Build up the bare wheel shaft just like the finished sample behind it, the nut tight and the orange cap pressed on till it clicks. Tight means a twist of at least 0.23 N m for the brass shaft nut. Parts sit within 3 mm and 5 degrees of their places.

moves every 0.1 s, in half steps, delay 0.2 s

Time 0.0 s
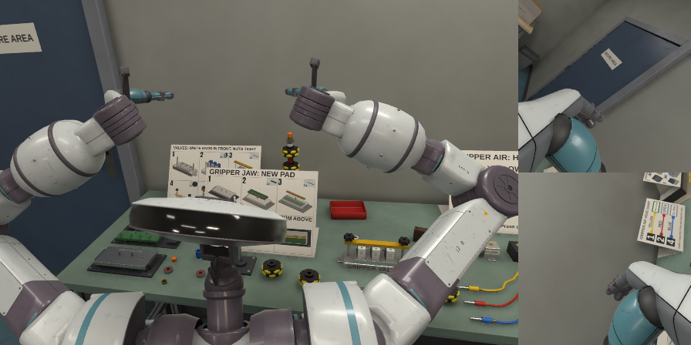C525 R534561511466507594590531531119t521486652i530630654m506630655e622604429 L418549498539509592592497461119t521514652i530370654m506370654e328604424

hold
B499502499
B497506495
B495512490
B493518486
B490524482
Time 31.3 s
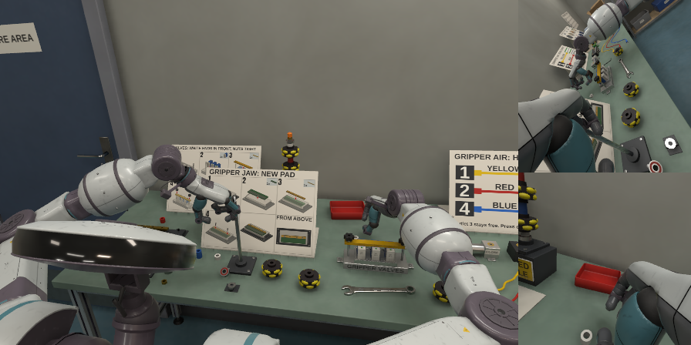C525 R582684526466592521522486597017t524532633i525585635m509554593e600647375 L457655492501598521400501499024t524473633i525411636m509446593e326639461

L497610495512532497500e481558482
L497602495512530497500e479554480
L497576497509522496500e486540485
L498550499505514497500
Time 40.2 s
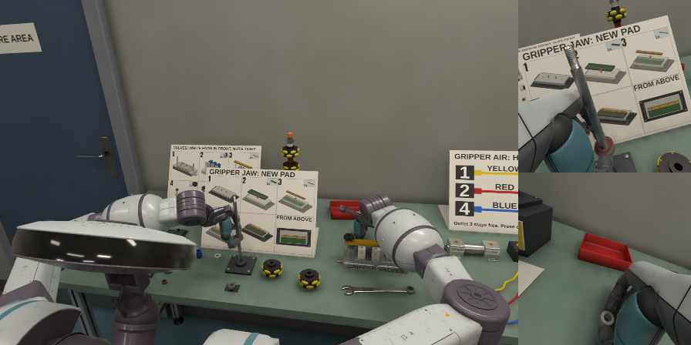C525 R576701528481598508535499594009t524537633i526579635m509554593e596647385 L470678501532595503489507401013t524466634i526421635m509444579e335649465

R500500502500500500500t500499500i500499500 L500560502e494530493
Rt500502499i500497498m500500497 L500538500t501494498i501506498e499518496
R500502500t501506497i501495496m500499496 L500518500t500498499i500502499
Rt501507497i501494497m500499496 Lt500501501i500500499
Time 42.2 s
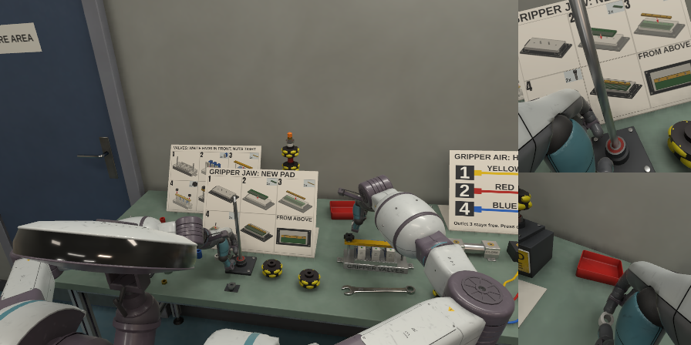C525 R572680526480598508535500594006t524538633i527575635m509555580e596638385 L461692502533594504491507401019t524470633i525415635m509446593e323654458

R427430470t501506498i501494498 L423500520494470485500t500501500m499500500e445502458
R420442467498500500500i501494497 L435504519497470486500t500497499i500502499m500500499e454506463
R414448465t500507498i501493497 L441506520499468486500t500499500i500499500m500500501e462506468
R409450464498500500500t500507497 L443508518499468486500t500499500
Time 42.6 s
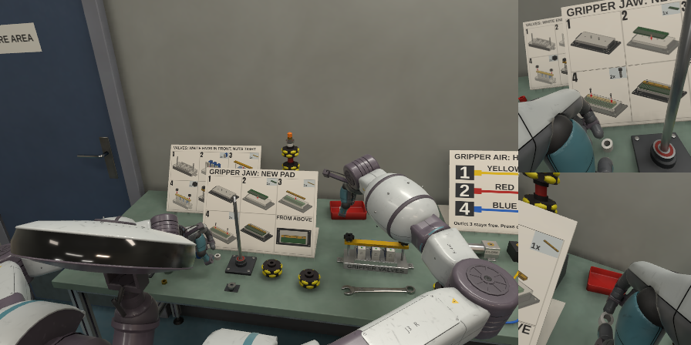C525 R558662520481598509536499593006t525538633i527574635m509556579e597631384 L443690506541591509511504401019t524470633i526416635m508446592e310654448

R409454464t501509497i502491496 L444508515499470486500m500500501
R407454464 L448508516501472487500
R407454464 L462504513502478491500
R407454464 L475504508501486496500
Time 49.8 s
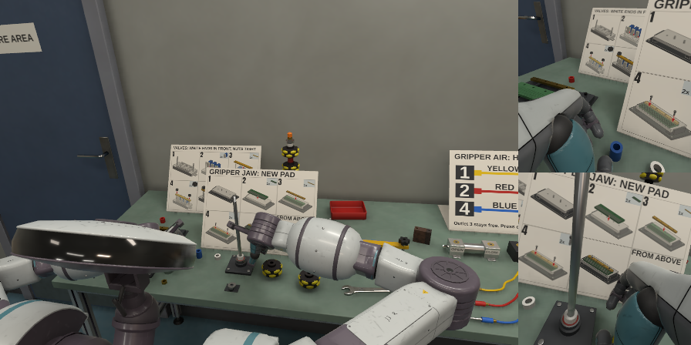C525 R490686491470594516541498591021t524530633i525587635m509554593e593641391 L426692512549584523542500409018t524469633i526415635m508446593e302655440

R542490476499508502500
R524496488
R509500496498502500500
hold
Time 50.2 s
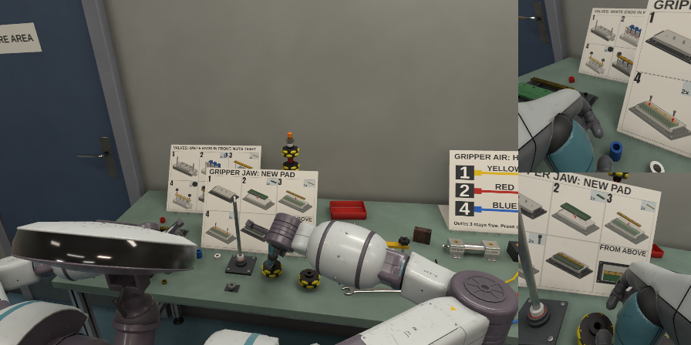C525 R501683485469593518548499588021t524530633i525587635m509554593e598640381 L426692512549584523542500409018t524469633i526415635m508446593e302655440

R498500500
hold
R497502503
R490510509
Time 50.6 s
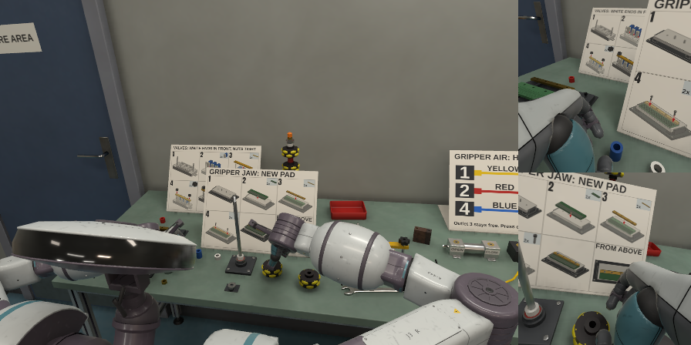C525 R502684484469593517548500588021t524530633i525587635m509554593e598640381 L426692512549584523542500409018t524469633i526415635m508446593e302655440

R484520512
R479530515
R482532512t500503500i500496500
R491530506t500504500i501495500
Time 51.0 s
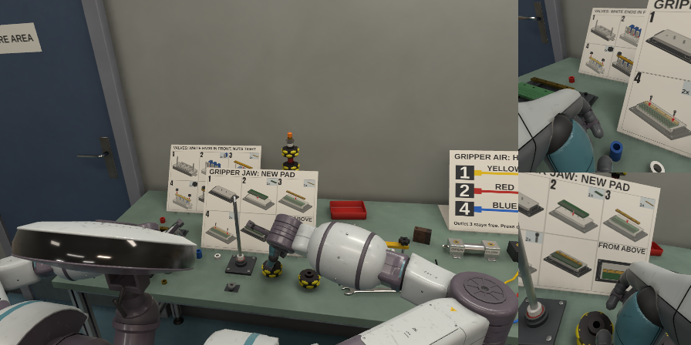C525 R499686486469593517548500588021t524530633i525587635m509554593e596642385 L426692512549584523542500409018t524469633i526415635m508446593e302655440

R498518500t500504500i501495500
R500508500t500503500i501495500
Rt500497500i500495500
Ri500495500
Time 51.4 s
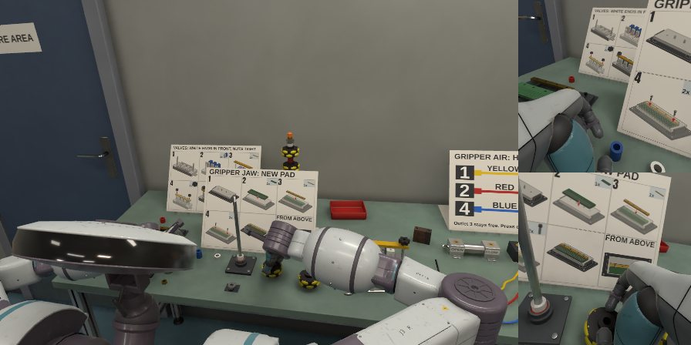C525 R498691487469593517548500588014t524533633i526582635m509554593e595644386 L426692512549584523542500409018t524469633i526415635m508446593e302655440

Rt500501500i500498499
Rt500508498i501495497m500500497
Rt501513496i502491495m500499496
Rt501512496i502489495m500500496
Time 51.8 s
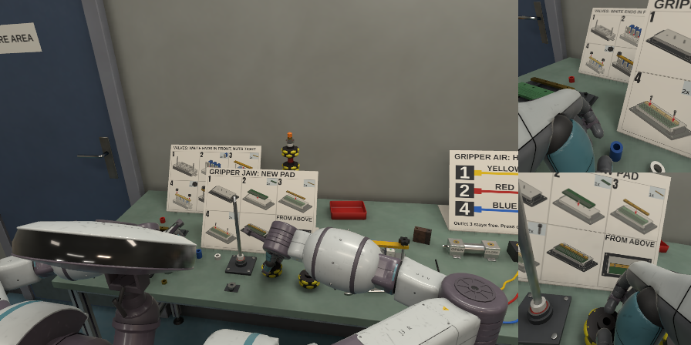C525 R498691488469593517548500588013t524532633i526577635m509554593e595644386 L426692512549584523542500409018t524469633i526415635m508446593e302655440

R500494500t501513496i502487494m500500496
R500480500500498500500i502486494m500500496
R496454501t500511496i502487495m500500496e500472502
R493426504502496500500t500507497i502491496m500500496
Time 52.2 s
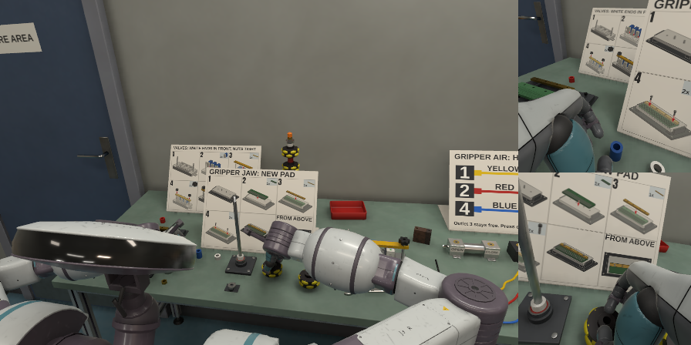C525 R498691487469593517548500588010t525535633i526577635m509554587e596643386 L426692512549584523542500409018t524469633i526415635m508446593e302655440

R489406505500494500500t500506498i501493497m500500496
R485400508500494500500t500508497i502491496m500500496
R484398510500496500500t500509496i502490495m500501497e487448522
R482398510500496500500t500511495i502489494m500501498
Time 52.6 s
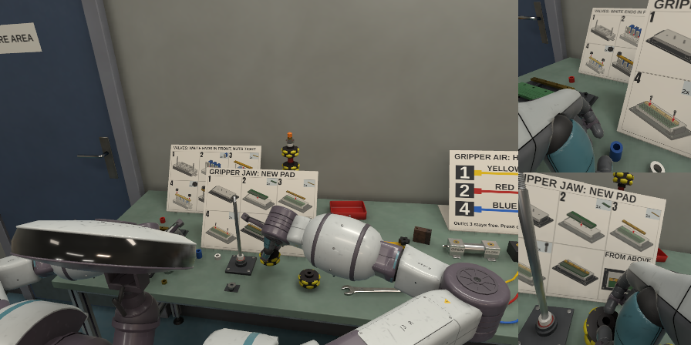C525 R496674488468593516545500589010t525535634i526577636m509554582e595635388 L426692512549584523542500409018t524469633i526415635m508446593e302655440

R478398509500494500500t500512495i502488494m500501498
R476398510t500513494i502487493m500501499
R476400512500496498500
R477400514500496498500t501515494i503486493e475448526
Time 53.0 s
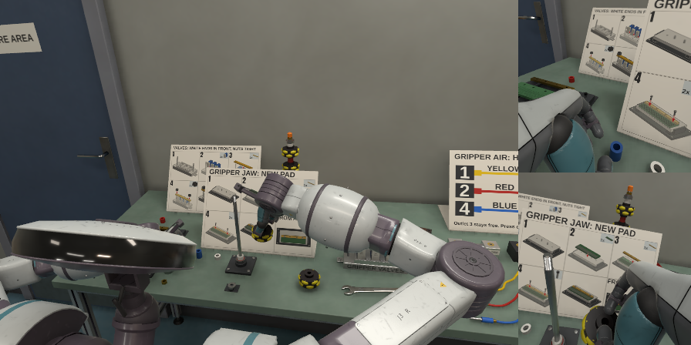C525 R492652491468593515542500591010t525536633i526576635m509555579e591624394 L426692512549584523542500409018t524469633i526415635m508446593e302655440

R476402512500496500500e475448524
R478406511500496500500e474450522
R481420508500496500500
R487444505
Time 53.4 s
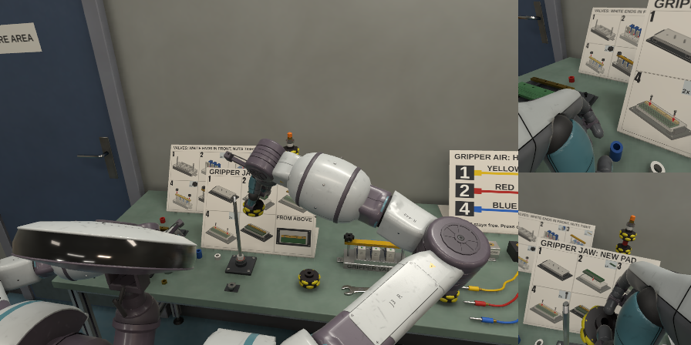C525 R486630493468594514539500592010t525536634i527576636m509556579e585613400 L426692512549584523542500409018t524469633i526415635m508446593e302655440

R495472503500498500500
R499490502
hold
hold
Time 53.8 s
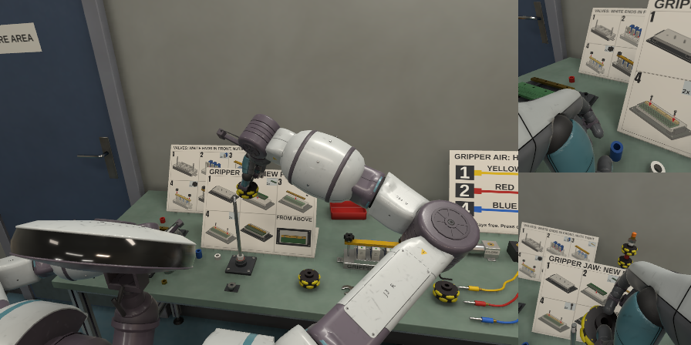C525 R484620495468594513537500593009t525536634i527576636m509556579e582609402 L426692512549584523542500409018t524469633i526415635m508446593e302655440

hold
R470498511492500494500
R444496523482500486500
R437498527482500484500
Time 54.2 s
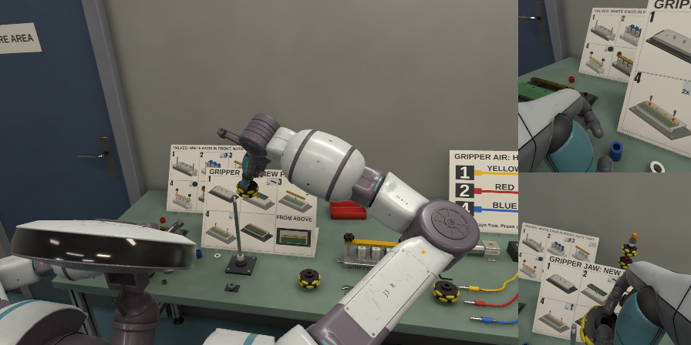C525 R483620495469594511537501593009t525536634i527576636m509556579e580608404 L427692512549584523542500409018t524469633i526415635m508446593e302655440

R448500523486500485500
R474502510492500492500
R494508501498502499500
R504516499500508500500
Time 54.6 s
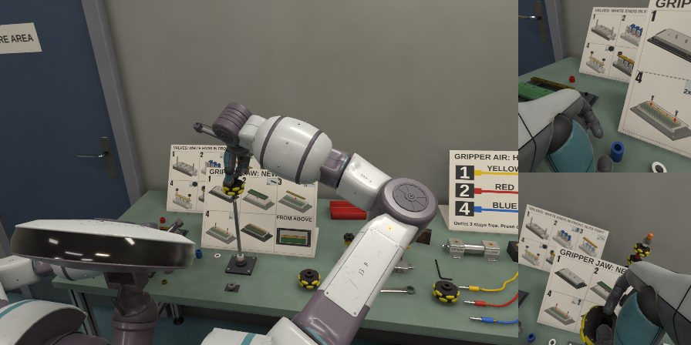C525 R472620500478598500538508592009t525536634i527576636m509556579e567601416 L426692512549584523542500409018t524469633i526415635m508446593e302655440

R502522500502514500500
R498524499502518500500
R497522497500514500500e496496501
R500516500500494500500
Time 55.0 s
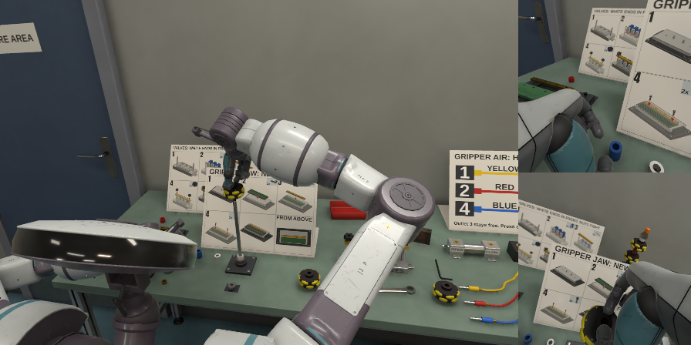C525 R472625499478598503546507588009t525536634i527576636m509556579e567602416 L426692512549584523542500409018t524469633i526415635m508446593e302655440

R503508503500474500500
R503506505500466500500
R501508506500468500500
R500510502500494500500
